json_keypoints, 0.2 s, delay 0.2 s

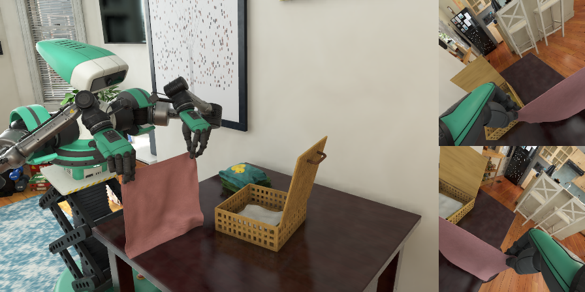R 524 -143 992, 1 8 -100, 100 -3 0, 0, tips 13 40 125, 24 48 125, 2 47 125, -10 43 56, -22 42 51. L 531 92 992, 0 -9 -100, -100 4 0, 0, tips 14 -41 125, 24 -49 125, 4 -48 126, -10 -43 56, -22 -42 51. Camera 1264 -603 1352, -63 71 -32, 75 66 -3
{"right": {"points": [523.1, -153.2, 1111.6, 513.8, -143.0, 992.0, 533.8, -143.7, 992.0], "thumb": [13.4, 40.3, 124.7], "index": [24.4, 48.4, 125.1], "middle": [2.3, 46.8, 125.2], "ring": [-9.8, 43.1, 56.0], "little": [-22.0, 41.8, 51.0]}, "left": {"points": [531.0, 102.6, 1111.2, 520.6, 92.1, 991.7, 540.6, 91.2, 991.7], "thumb": [13.9, -40.7, 124.8], "index": [24.3, -49.3, 125.4], "middle": [4.0, -47.9, 125.7], "ring": [-10.0, -43.1, 55.8], "little": [-21.8, -41.9, 50.7]}}

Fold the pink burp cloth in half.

{"right": {"points": [508.7, -152.8, 1103.2, 495.1, -142.5, 984.0, 515.1, -143.0, 983.3], "thumb": [16.6, 59.9, 117.3], "index": [21.7, 40.7, 122.4], "middle": [4.9, 39.1, 121.0], "ring": [-10.8, 42.7, 55.5], "little": [-21.4, 41.0, 51.2]}, "left": {"points": [516.7, 103.5, 1102.9, 502.1, 92.9, 983.8, 522.0, 92.1, 983.1], "thumb": [16.9, -59.7, 116.7], "index": [20.9, -39.6, 121.6], "middle": [4.8, -38.9, 120.7], "ring": [-10.1, -43.4, 55.7], "little": [-21.5, -41.9, 50.6]}}
